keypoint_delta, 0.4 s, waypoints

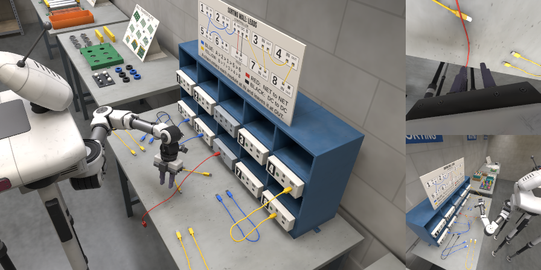R -148 1047 1002, -11 97 -21, 86 -1 -51, 32. Base. Camera 1173, 0 62 78, 100 0 0

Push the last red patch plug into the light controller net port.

R489499473501501524484501503 B500500500
